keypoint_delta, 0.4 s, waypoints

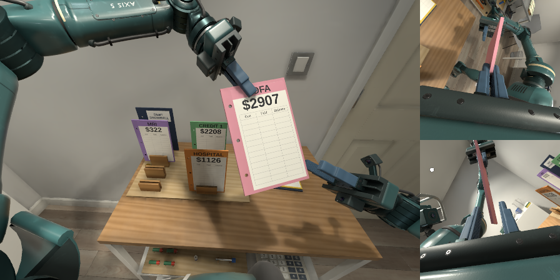R 226 246 233, -88 -40 24, -11 67 73, 32. L 78 116 319, 64 63 -45, 11 -65 -75, 4. Base. Head 17 37. Camera 1337, 0 60 80, 100 0 0

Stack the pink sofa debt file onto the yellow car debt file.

R453466517500501496500500497 L500499500499503504500498497 E499499
